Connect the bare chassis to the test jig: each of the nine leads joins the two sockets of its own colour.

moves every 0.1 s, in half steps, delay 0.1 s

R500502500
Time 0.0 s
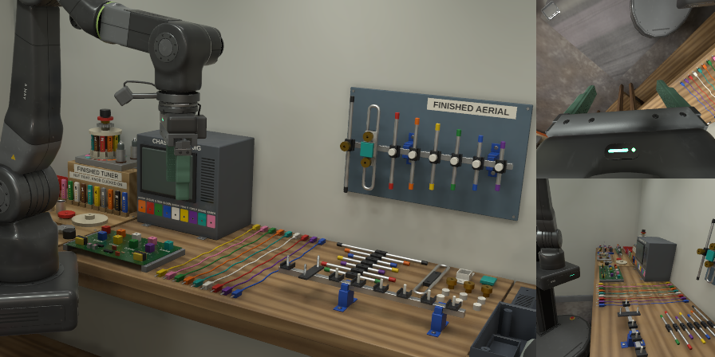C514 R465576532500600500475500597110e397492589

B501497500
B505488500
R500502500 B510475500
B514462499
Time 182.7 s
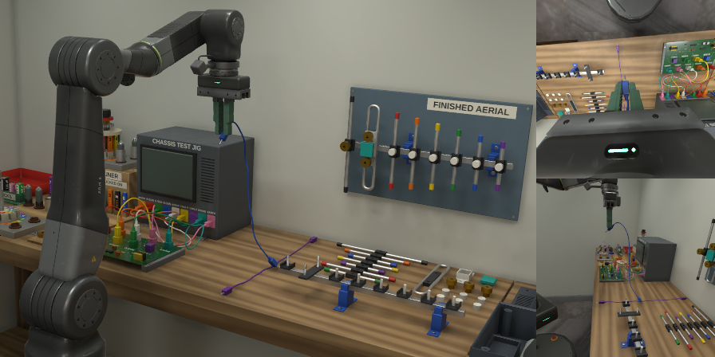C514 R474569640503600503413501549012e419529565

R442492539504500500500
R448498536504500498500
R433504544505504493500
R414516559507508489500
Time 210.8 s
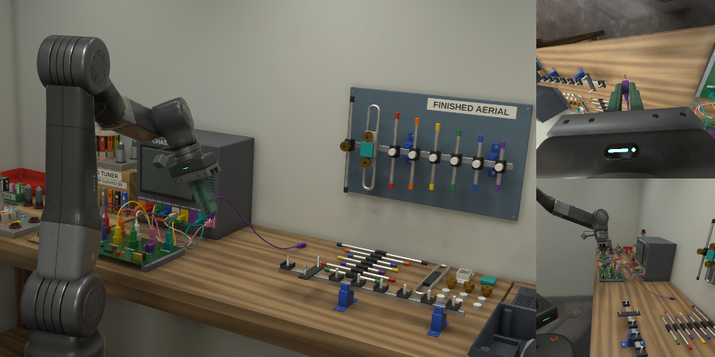C514 R469618640547588496426542553012e414529563

R425538581547478468500
R418540586552476482500
R412542589554476498500
R406546588552476514500
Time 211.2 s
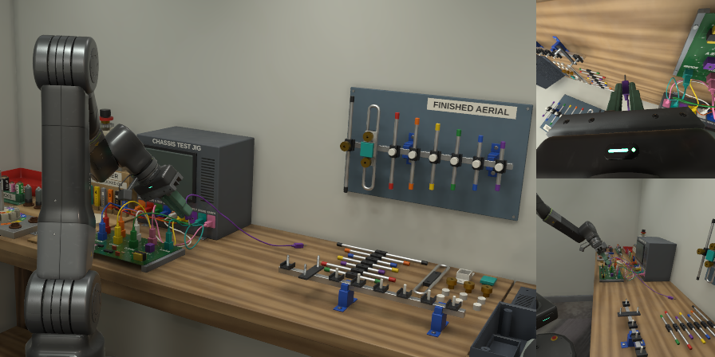C514 R455624655563573527428541556012e411529566

R405548584546478529500
R412550577537480536500
R440550553524486529500
R471550528510494517500
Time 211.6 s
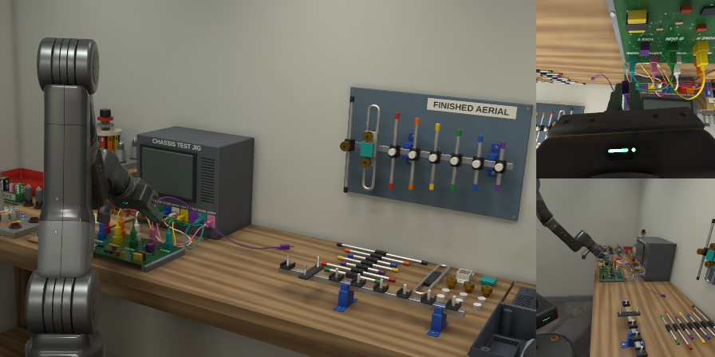C514 R432635675542567562414506551012e411531577

R491542511503498508500
R500534504
R504518500502500502500
hold
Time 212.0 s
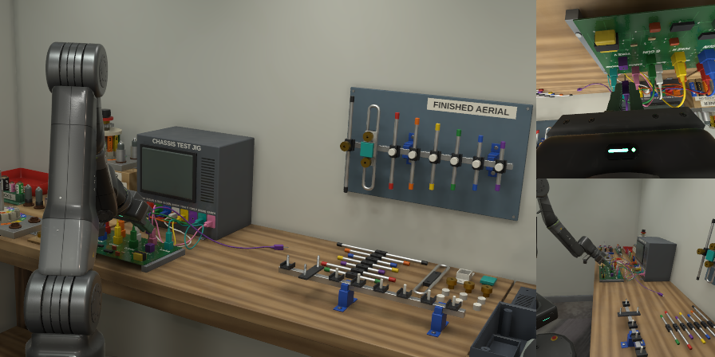C514 R430642677537567564413500550012e412533582

R504502498
hold
hold
hold
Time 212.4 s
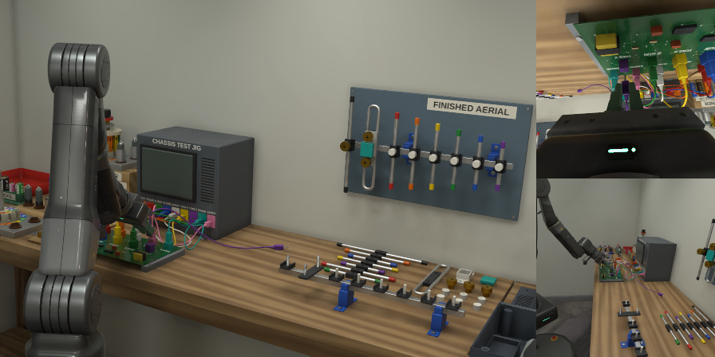C514 R430643677537567565413500550012e413533583

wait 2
R500506500500500498500
R502512500
R502514500
R502512500
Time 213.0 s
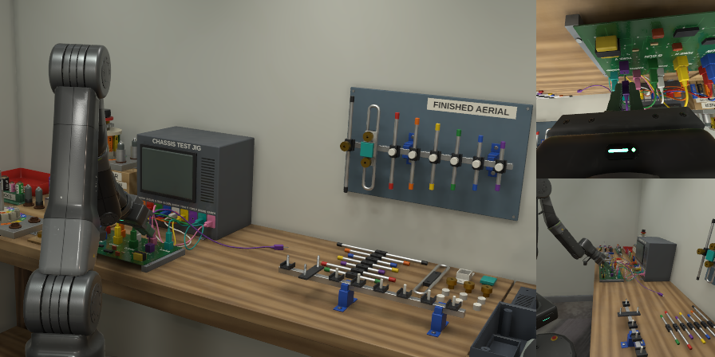C514 R430644677538567564413501550012e413534584

R500512500
R500514498
R500514498
R500516500
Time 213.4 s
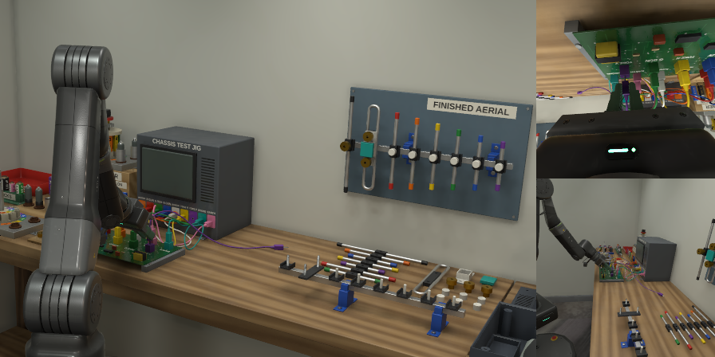C514 R430647677538566565413501550012e413535587

R500516500
R500516500
R502520500496500502500
R502520500
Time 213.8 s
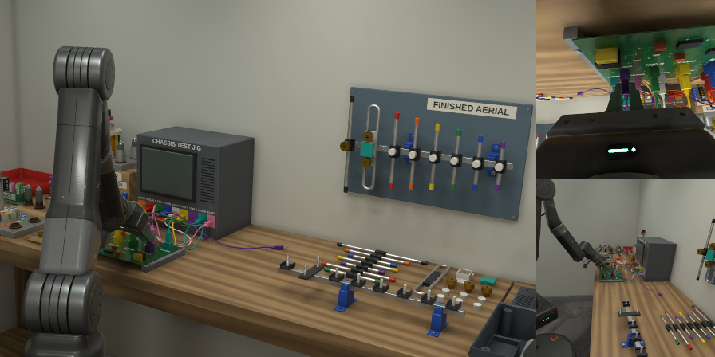C514 R430648677538566565413501550012e414535588

R500522498496500502500
R500526498494500503500
R500532498
R500502500500500500500
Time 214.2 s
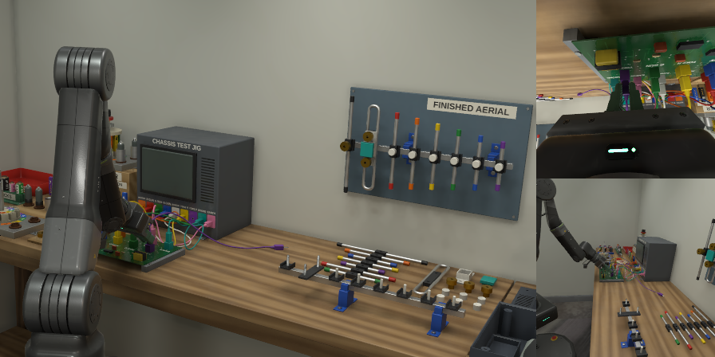C514 R430648677538566565414500550012e414535589

hold
hold
hold
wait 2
R502500500498498500500
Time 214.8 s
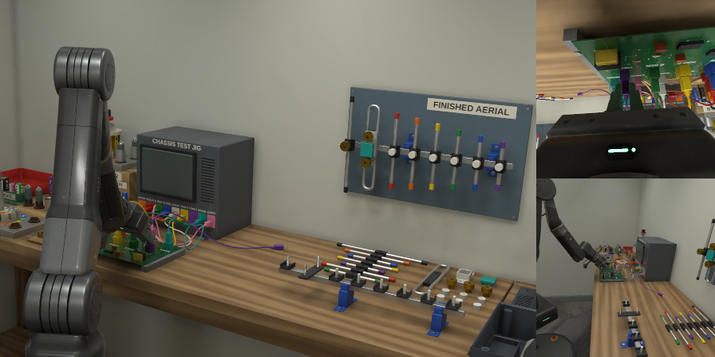C514 R430648677538566565414501550012e414535589

hold
R502498500
hold
hold
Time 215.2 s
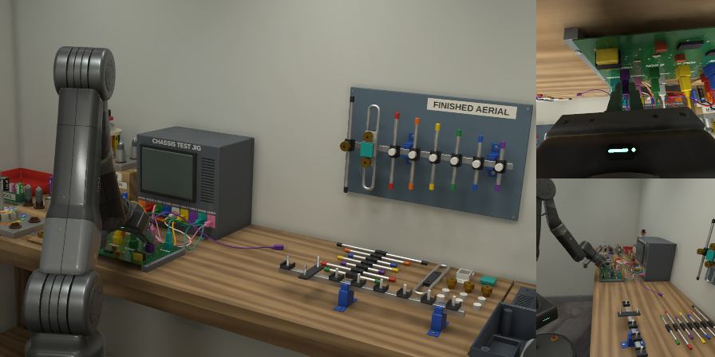C514 R430648677537567564413501549012e414535588

R500502498500500500500
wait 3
R500502498500500500510
R502502498500500500509
hold
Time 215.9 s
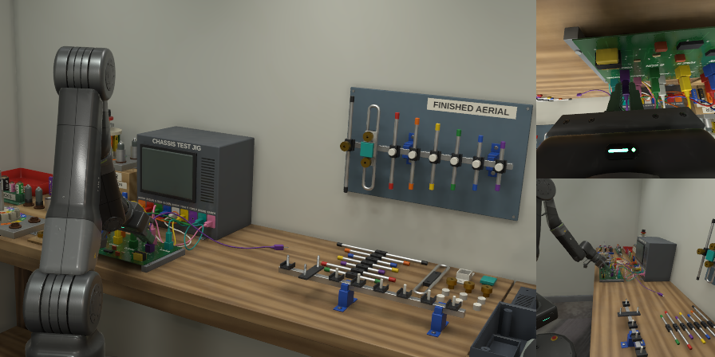C514 R430648677537567564413501549012e414535588

hold
R500500498
R495480489
R487452475502502498500
